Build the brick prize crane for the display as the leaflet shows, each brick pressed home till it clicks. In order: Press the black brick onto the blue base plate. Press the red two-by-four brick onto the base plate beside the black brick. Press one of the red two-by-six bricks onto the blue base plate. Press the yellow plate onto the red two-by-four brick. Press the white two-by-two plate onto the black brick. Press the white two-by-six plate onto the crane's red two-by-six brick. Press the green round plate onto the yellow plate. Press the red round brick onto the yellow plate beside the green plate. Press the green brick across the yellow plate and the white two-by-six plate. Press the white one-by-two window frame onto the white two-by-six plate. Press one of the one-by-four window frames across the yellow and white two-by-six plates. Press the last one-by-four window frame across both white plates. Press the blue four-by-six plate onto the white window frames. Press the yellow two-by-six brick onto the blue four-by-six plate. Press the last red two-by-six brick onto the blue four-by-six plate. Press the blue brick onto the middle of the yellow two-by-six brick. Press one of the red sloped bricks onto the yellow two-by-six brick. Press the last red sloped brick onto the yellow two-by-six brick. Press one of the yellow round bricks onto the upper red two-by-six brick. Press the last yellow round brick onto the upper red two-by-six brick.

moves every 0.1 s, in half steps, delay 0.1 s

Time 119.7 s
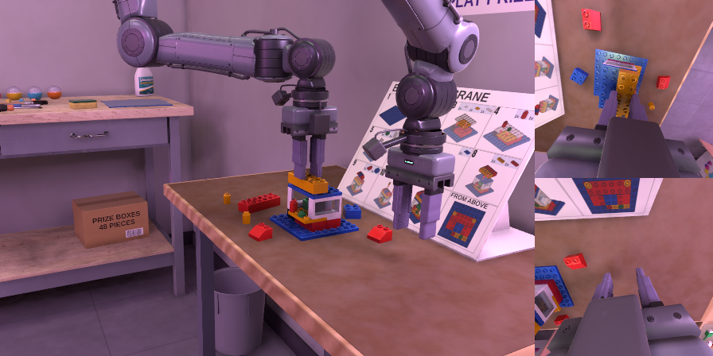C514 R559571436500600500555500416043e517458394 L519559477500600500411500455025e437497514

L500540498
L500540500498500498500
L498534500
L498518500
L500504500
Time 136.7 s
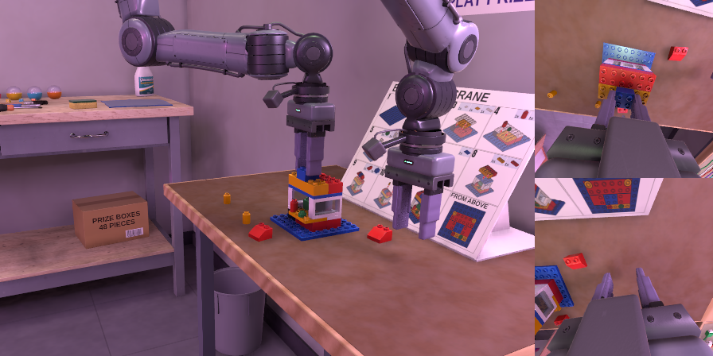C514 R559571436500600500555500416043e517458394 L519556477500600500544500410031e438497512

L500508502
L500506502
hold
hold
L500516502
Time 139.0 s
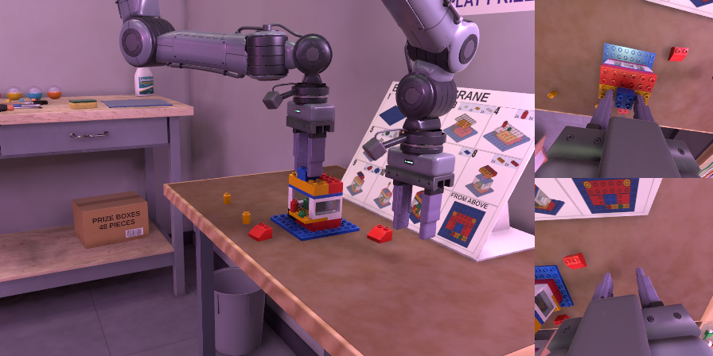C514 R559571436500600500555500416043e517458394 L519556477500600501544501410040e438497513

L467474477498492500500
L449498465498488500500
L443528461500488500500
L445552463500488500500
L449564465500488500500
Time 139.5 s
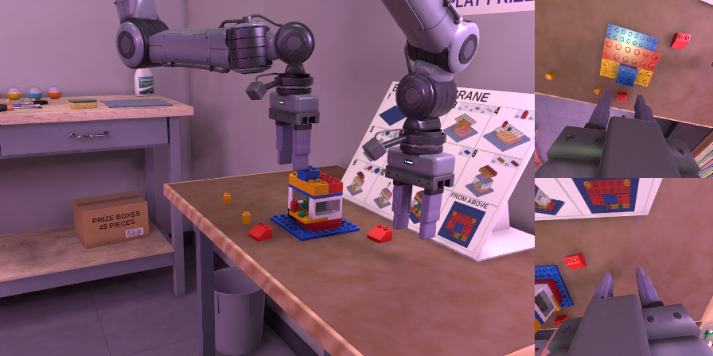C514 R559571436500600500555500416043e517458394 L510553471501600501551500414043e434498516

L455564469498490502500
L461556475498492500500
L472544481500492500500
L482528486
L492514492500498500500
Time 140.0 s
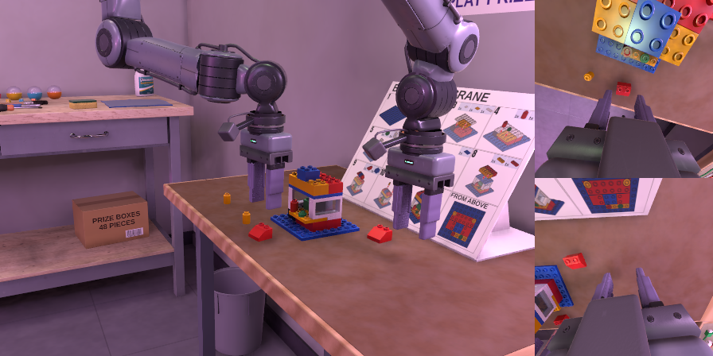C514 R559571436500600500555500416043e517458394 L498569463500600500559500419043e426498510

hold
L498502500
hold
L500500500
L500512500
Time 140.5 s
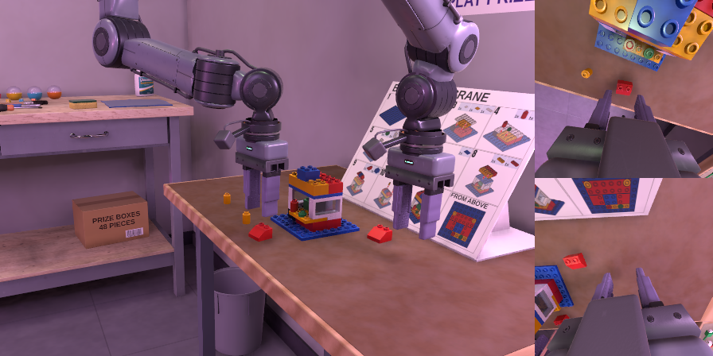C514 R559571436500600500555500416043e517458394 L497571462500600500559500420043e425498509

L500534500
L498546500
L498542500
L500528500
L502514502
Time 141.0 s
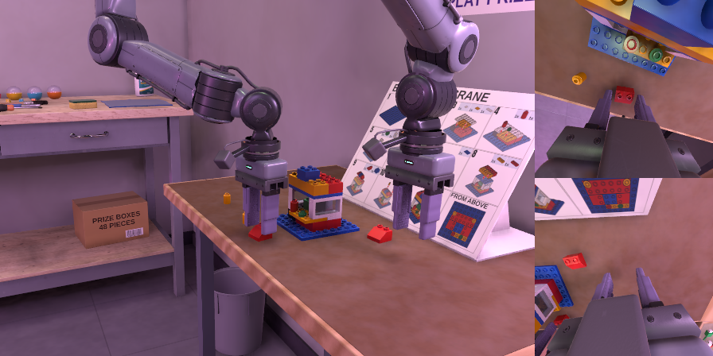C514 R559571436500600500555500416043e517458394 L497580462500600500559500420043e425497505

hold
hold
L500500500500500500480
L500500500
hold
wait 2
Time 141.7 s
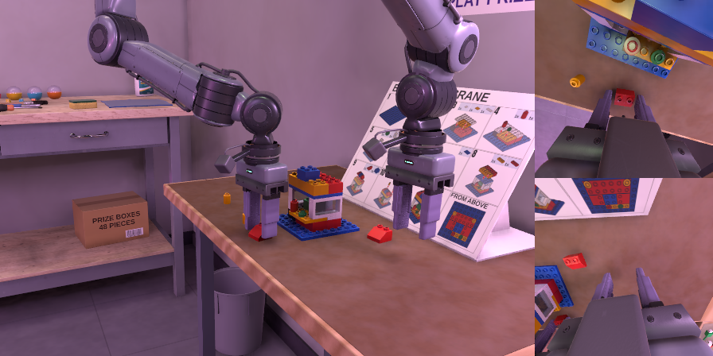C514 R559571436500600500555500416043e517458394 L497581462500600500559500420037e425497504

hold
hold
hold
L500482502500504500500
L504462504500510500500
L510454512500526500500
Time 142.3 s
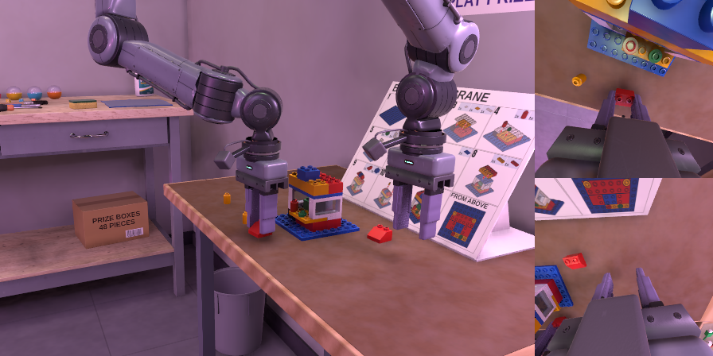C514 R559571436500600500555500416043e517458394 L497578462500600500558500418031e425497505

L516452520500542500500
L519450524500550500500
L519446524500552500500
L520444522500552500500
L521446524500552502500
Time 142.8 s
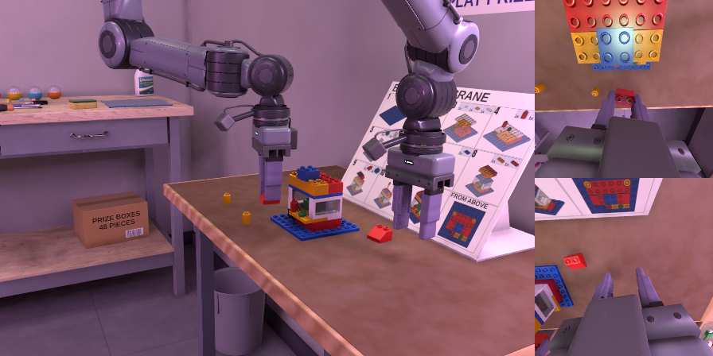C514 R559571436500600500555500416043e517458394 L502564468501600500519500402031e426498515

L521446524500552502500
L521448524500552500500
L521456524500554500500
L521466524500556500500
L523482526500560500500
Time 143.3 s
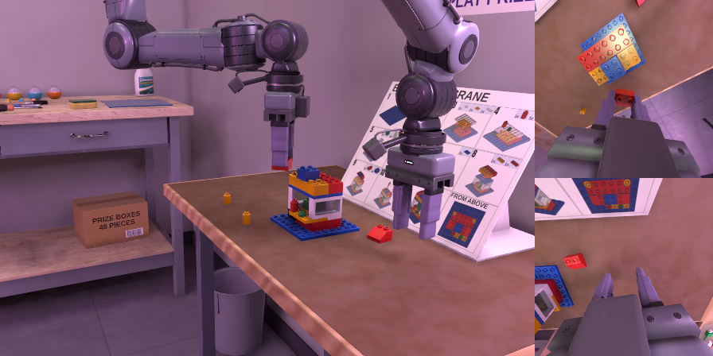C514 R559571436500600500555500416043e517458394 L507550474500600500468500405031e428498518

L523494528500562500500
L523500528500560500500
L523500526500560500500
L520500522500554500500
L516500520500544498500
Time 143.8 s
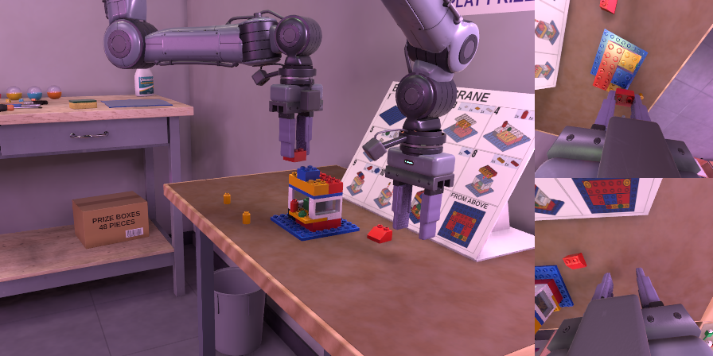C514 R559571436500600500555500416043e517458394 L513549481500600500421500438031e429498515

L512500514500530498500
L506502508500518500500
L504500502500508500500
L500500500
hold
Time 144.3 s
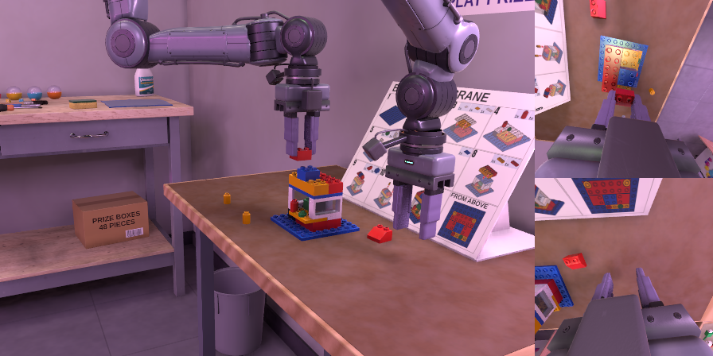C514 R559571436500600500555500416043e517458394 L516549484500600500410500456031e431498514

hold
L500510502
L498522504
L498528502
L498528500
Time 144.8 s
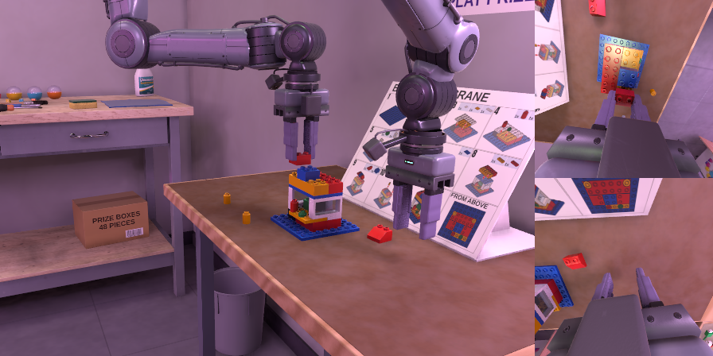C514 R559571436500600500555500416043e517458394 L515552485500600500410500456031e430498515

L502522498
L502514498
L502506498
L500502498
L502500500
L502500502
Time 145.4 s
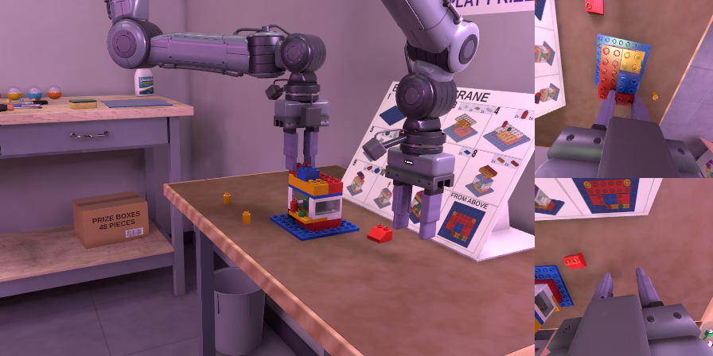C514 R559571436500600500555500416043e517458394 L516556484500600500410500456031e431498516

L500502504
L496502502
L494502500
L496504498
L498514498
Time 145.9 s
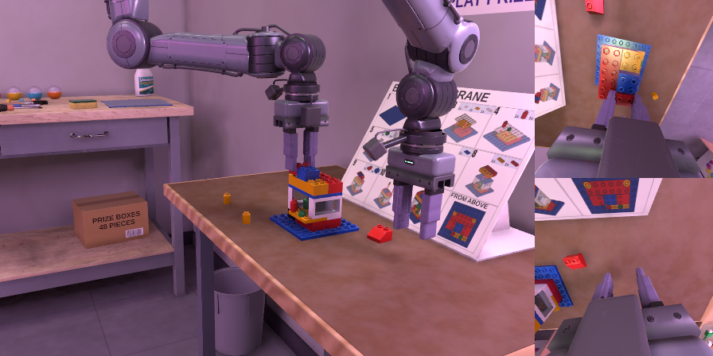C514 R559571436500600500555500416043e517458394 L516556484501600500410500456031e431498516

L500522498500502502500
L500520498
hold
L498510498
L498502498
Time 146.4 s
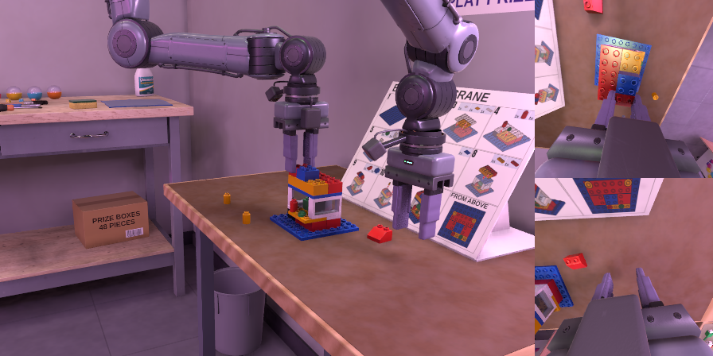C514 R559571437500600500555500416043e517458394 L516557484500600500410500456031e431498516

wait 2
L500500500
hold
L500500500500500500510
L500500500500500500509
hold
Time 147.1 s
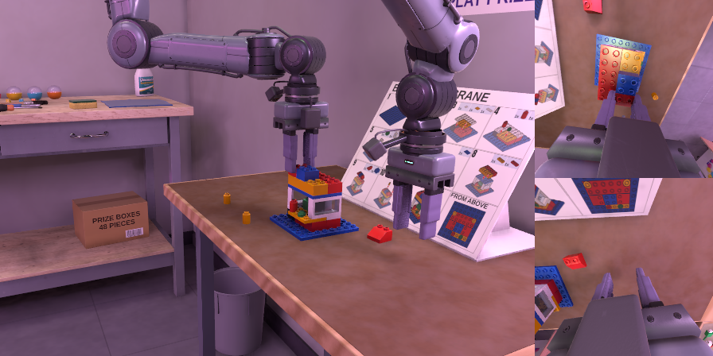C514 R559571436500600500555500416043e517458394 L515557484500600500410500456031e431498516

hold
R498500504 L500498500
R494500520 L500480500
R489502542 L496462504500500500487
R481502564 L472470523
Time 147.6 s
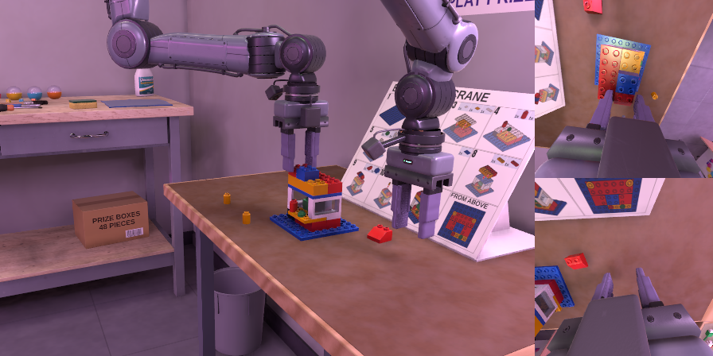C514 R558571438500600500555500416043e517459395 L515556484500600500410500456040e431498516

R476500579 L445490541
R476500579 L429514554
R482500568 L427534556500498500500
R487500546 L431544554
R491500528 L431546554
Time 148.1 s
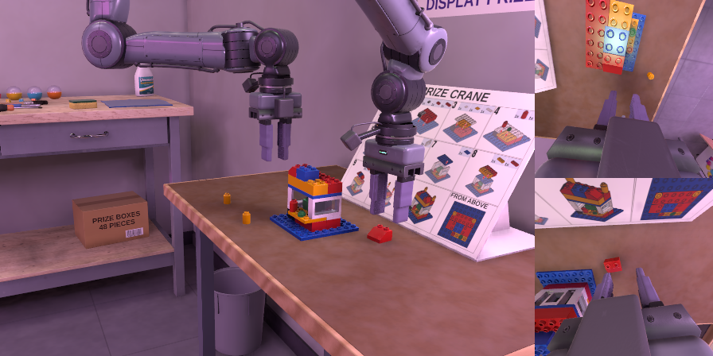C514 R553571457500600500555500416043e515461409 L501555495500600500410500456027e415498520

R496500512 L431548552
L431546552
L439540547
L451534539
L467524527502498500500
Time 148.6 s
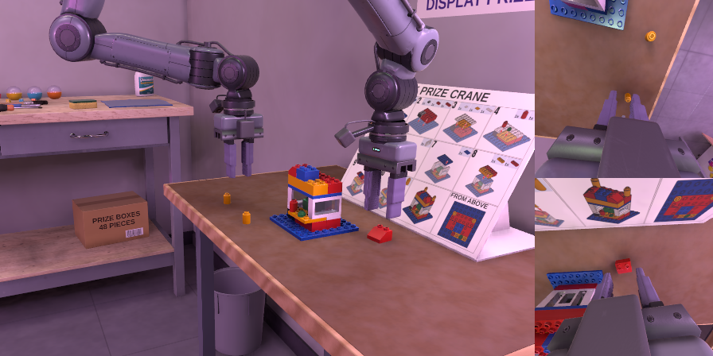C514 R552571461500600500555500416043e514461413 L483567509500600500411500455027e396494526

L478514516
L490506508500500500500
hold
hold
hold
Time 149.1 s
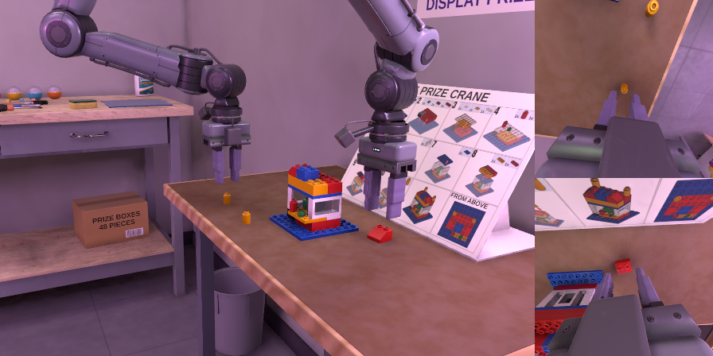C514 R552571461500600500555500416043e514461413 L477571513500600500411500455027e392493528

R500522500
R498546500
R496548502
R500536502
R502522500
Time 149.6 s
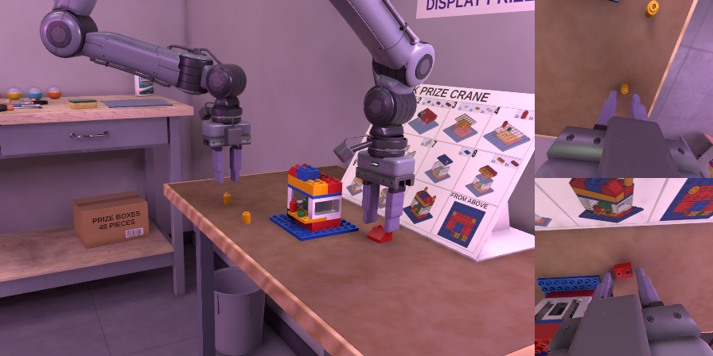C514 R551578461499600500555500416043e510464420 L477571513500600500411500455027e392493528

hold
R500502500
hold
hold
R500500500502500500480
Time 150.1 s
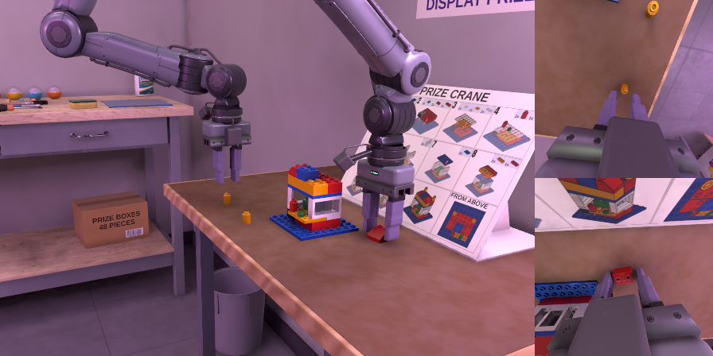C514 R552581461500600500555500416043e507465425 L478571513500600500411500455027e392493528

hold
hold
hold
hold
hold
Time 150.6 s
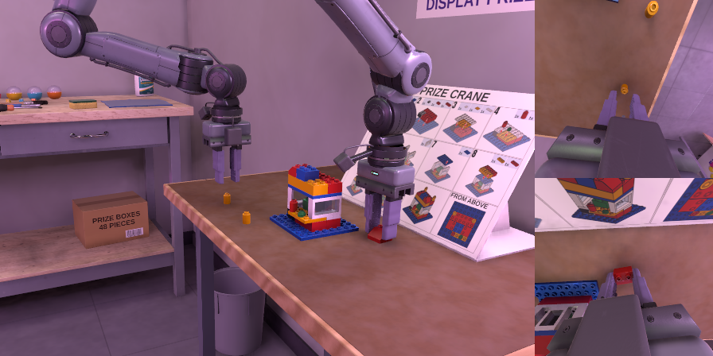C514 R552581461500600501555501416031e508465423 L478571513500600500411500455027e392493528

hold
R500500500500500500490
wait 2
R498480502500498500500
R494460502500492500500
R488446500498478500500e537472437
R476440507500466500500e535466445
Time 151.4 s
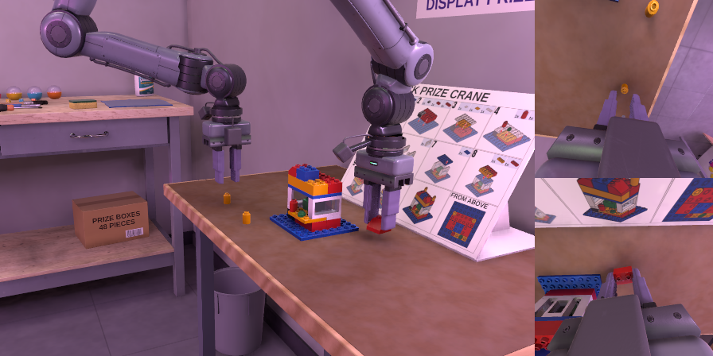C514 R551576461500600500559500419030e511464417 L478571513500600500411500455027e392493528

R468436511500458500500
R466434509500454500500
R466436511500454502500
R464442511500452502500
R462456513500446500500
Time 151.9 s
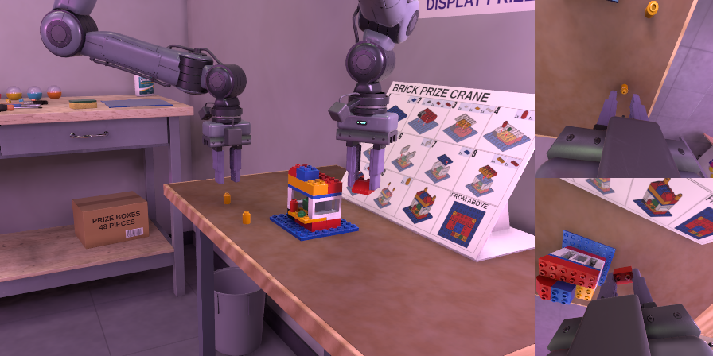C514 R542558464500600501586500450030e519454403 L478571513500600500411500455027e392492528

R460470513498442500500
R456480515498442500500e510478508
R456484517500442500500e510478508
R458484513500440502500
R460484513500442502500
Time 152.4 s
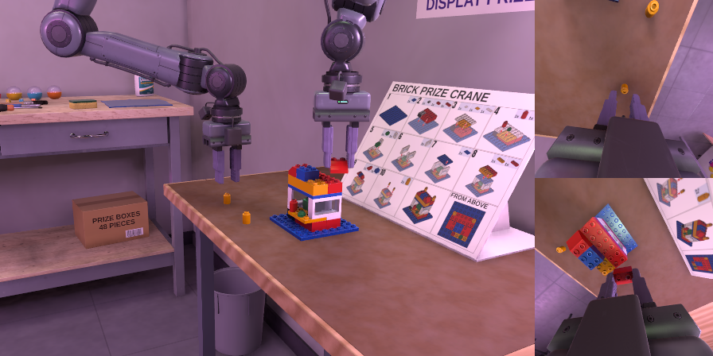C514 R531551467501600500600499503030e522448403 L478571513500600500411500455027e392492528

R464490513500450500500
R468498509500458500500
R478500506500470500500
R488500504500482500500
R494500502500490500500
